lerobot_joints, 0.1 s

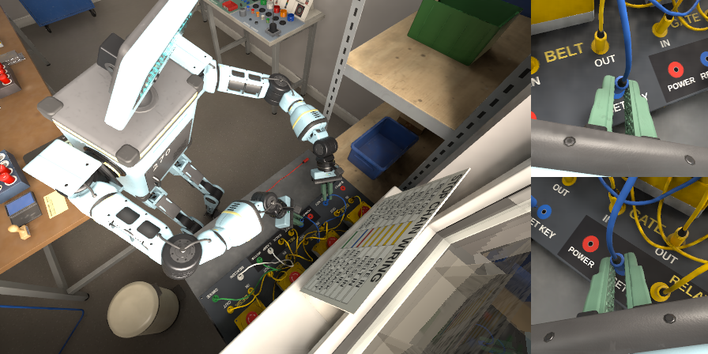R joints 103 11 -105 83 40 -52 73, 608 36 71, 60 24 -76, 38 -93 0, 12. L joints 91 36 -80 69 94 -43 -31, 669 179 74, 38 -52 -77, -81 -59 0, 12. Torso joints 430. Base. Camera 645 -311 983, -23 44 -87, 90 44 -1
{"right_j1.pos": 102.8, "right_j2.pos": 11.2, "right_j3.pos": -105.4, "right_j4.pos": 83.4, "right_j5.pos": 39.8, "right_j6.pos": -52.4, "right_j7.pos": 73.1, "right_grip.pos": 11, "left_j1.pos": 91.2, "left_j2.pos": 36.2, "left_j3.pos": -80.4, "left_j4.pos": 69.1, "left_j5.pos": 93.8, "left_j6.pos": -43.4, "left_j7.pos": -30.7, "left_grip.pos": 11, "t1.pos": 429.9, "forward.pos": 0.0, "left.pos": 0.0, "turn_left.pos": 0.0}

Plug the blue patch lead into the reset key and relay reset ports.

{"right_j1.pos": 102.5, "right_j2.pos": 11.1, "right_j3.pos": -105.4, "right_j4.pos": 83.1, "right_j5.pos": 39.6, "right_j6.pos": -52.2, "right_j7.pos": 73.0, "right_grip.pos": 0, "left_j1.pos": 90.9, "left_j2.pos": 36.0, "left_j3.pos": -80.4, "left_j4.pos": 68.7, "left_j5.pos": 93.8, "left_j6.pos": -43.2, "left_j7.pos": -31.1, "left_grip.pos": 0, "t1.pos": 429.9, "forward.pos": 0.1, "left.pos": 0.0, "turn_left.pos": 0.0}
